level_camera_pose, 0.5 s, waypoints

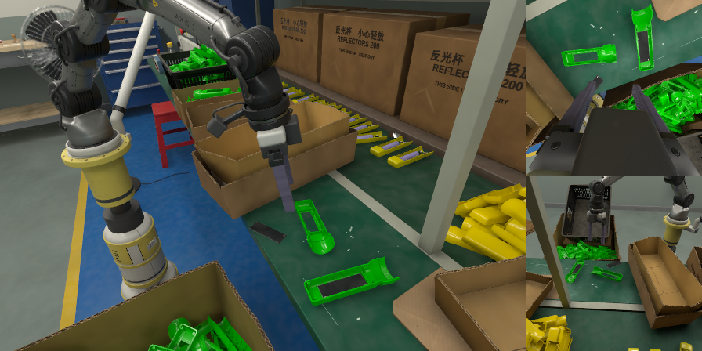R 25 311 433, 19 98 4, -4 5 -100, 64. Camera 481, -3 54 84, 100 6 0
R506578358519598504496505400064

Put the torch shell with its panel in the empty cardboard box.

R523607336534594507524499403064
